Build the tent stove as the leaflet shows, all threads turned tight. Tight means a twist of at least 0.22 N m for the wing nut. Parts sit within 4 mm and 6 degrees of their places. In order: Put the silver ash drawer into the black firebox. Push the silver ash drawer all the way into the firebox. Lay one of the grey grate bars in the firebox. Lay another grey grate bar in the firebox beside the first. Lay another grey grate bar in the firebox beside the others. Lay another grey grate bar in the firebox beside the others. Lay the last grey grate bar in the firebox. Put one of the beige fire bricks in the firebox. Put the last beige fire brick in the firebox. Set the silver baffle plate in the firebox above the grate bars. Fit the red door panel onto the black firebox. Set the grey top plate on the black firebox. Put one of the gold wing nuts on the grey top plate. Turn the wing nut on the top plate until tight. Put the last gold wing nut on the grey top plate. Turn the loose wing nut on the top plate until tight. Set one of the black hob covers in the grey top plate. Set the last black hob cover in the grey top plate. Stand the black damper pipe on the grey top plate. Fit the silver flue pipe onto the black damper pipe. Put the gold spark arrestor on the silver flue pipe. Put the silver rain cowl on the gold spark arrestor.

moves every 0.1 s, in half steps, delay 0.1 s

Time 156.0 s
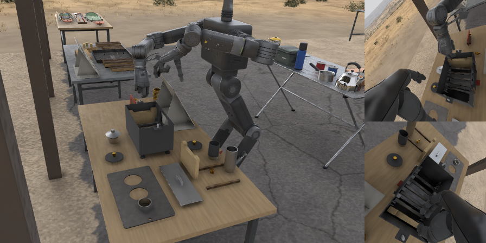C528 R451660635485593535532538413021t515529624i523565625m506565625r490540566l478540559e462607714 L487615572500600500592500461096t515512623i524395624m506394625r490460567l478461560e585579560

B498519505
B497525506
B496530507
B495535509
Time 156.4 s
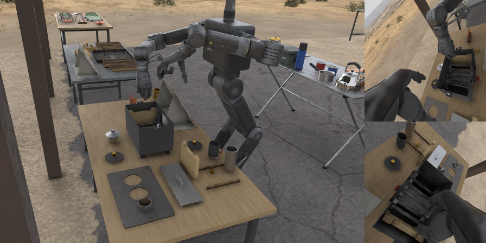C528 R455660628485593535533538414021t515529624i523565625m506565625r490540566l478540559e465607707 L492615565500600500593500462096t515512623i524395624m506394625r490460567l478461560e590580554

B495539510
B494544511
B494547512
B493551513
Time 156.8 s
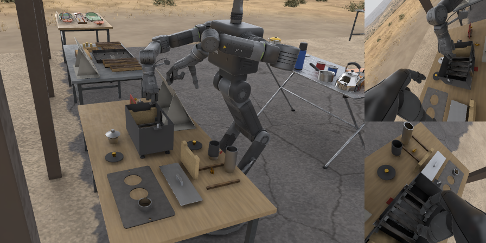C528 R465660611484593534536538415021t515529624i523565625m506565625r490540566l478540559e473607691 L504615550500600500594500465096t515512623i524395624m506394625r490460567l478461560e602580541

B493555514
B492557514
B492560515
B492560515
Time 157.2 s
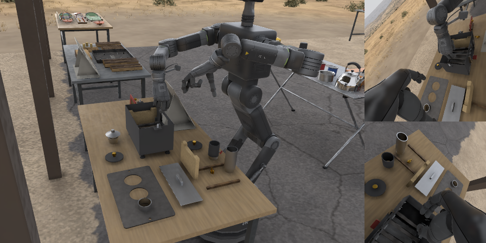C528 R480661588482593533539538416021t515529624i523565625m506565625r490540566l478540559e484607668 L521615528500600500595500468096t515512623i524395624m506394625r490460567l478461560e619580524

B492562516
B491564516
B491563516
B491563516
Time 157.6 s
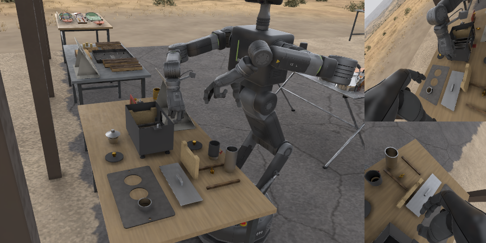C528 R497661562481593533543538418021t515529624i523565625m506565625r490540566l478540559e499607643 L541615505500600500596500473096t515512623i524395624m506394625r490460567l478461560e640579505

B491562516
B492561516
B492559515
B493556514
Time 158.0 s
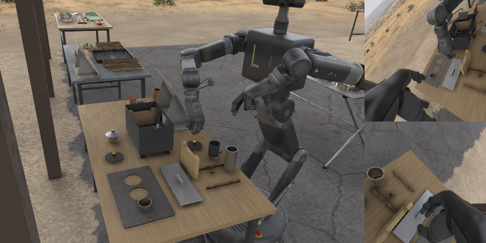C528 R517660537479592532546538420021t515529624i523565625m506565625r490540566l478540559e514607618 L564615482500600500597500477096t515512623i524395624m506394625r490460567l478461560e661579486

B493554513
B493550513
B494547512
B494542511
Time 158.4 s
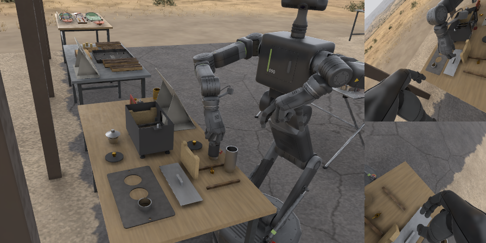C528 R534661516478592531549538422021t515529624i523565625m506565625r490540566l478540559e529607596 L583615462500600500598500481096t515512623i524395624m506394625r490460567l478461560e681579471

B495537509
B496533508
B497529507
B497523506
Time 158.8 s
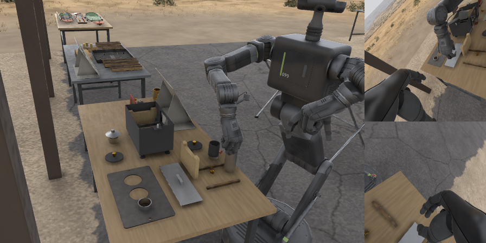C528 R548660502477592530552538423021t515529624i523565625m506565625r490540566l478540559e539607582 L598615449500600500599500484096t515512623i524395624m506394625r490460567l478461560e695579460

B497517505
B499511503
B499506501
hold
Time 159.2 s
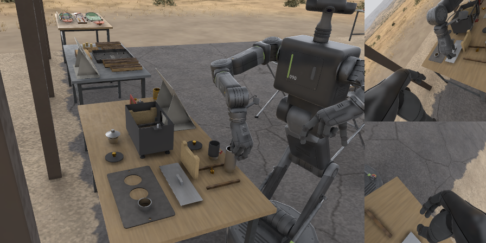C528 R555660494477592530553538424021t515529624i523565625m506565625r490540566l478540559e545607575 L606615443500600500599500485096t515512623i524395624m506394625r490460567l478461560e702579455

hold
hold
hold
R501498503500502500500t500499500i501501500m500501500
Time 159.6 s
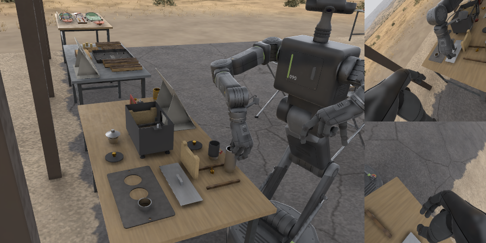C528 R554661495477593530553538424021t515529624i523565625m506565625r490540566l478540559e545607574 L605615443500600500599500485096t515512623i524395624m506394625r490460567l478461560e703579455

R491506518497514501500t500493500i501507500m500507500
R478514534496526500500t500492500i500507500m500508500
R467520547496536500500
R466522549496540500500
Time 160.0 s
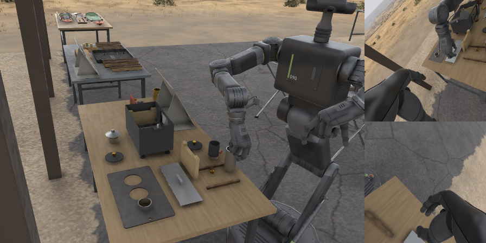C528 R553662497479593531546537419032t515524624i524570625m506570625r490540566l478540559e543608578 L606615442500600500599500485096t515512623i524395624m506394625r490460567l478461560e703579455

R467522547496542500500
R469522548493542502500
R469522548495540502500
R468522550495540502500
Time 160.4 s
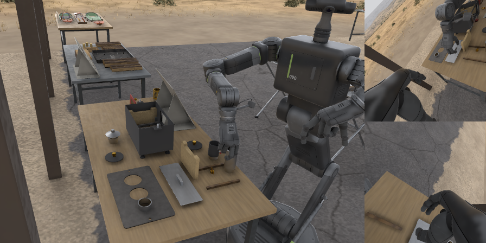C528 R546667506487594532522534409036t515521624i523572625m506573626r490540566l478540559e538611589 L606615443500600500599500485096t515512623i524395624m506394625r490460567l478461560e703579455

R465522551496542500500
R466520549494542500500e486510557
R466522549494542500500e488506553
R468522550496540500500
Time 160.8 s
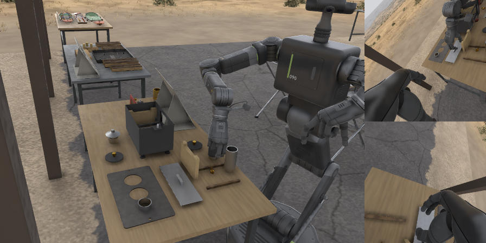C528 R540671515496595531496531405036t515521624i523572625m506573626r490540566l478540559e535614601 L606615443500600500599500485096t515512623i524395624m506394625r490460567l478461560e703579455

R468522550495540502500
R468522550495540502500
R468522550495542502500
R466522549496542500500
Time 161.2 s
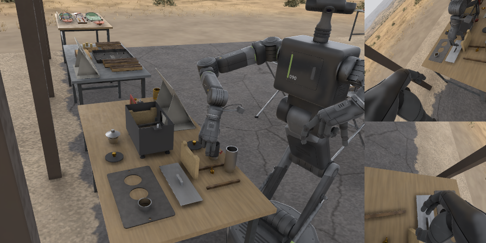C528 R534676524503596528470528409036t515521624i523572625m506573626r490540566l478540559e533616611 L606615443500600500599500485096t515512623i524395624m506394625r490460567l478461560e703580455

R468522550496542500500
R465522551496540500500
R467522552495540502500
R467522552495540502500
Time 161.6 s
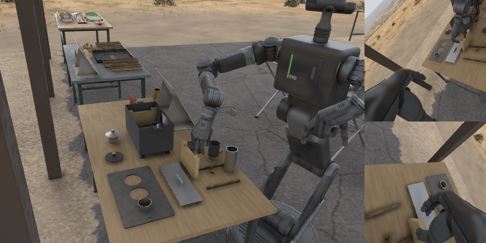C528 R528680533510597523445525420036t515521624i523572625m506573626r490540566l478540559e533619621 L606615443500600500599500485096t515512623i524395624m506394625r490460567l478461560e703580455

R468522550495542502500
R468522550496542500500
R467522552496542500500
R470522550496540500500e506504534
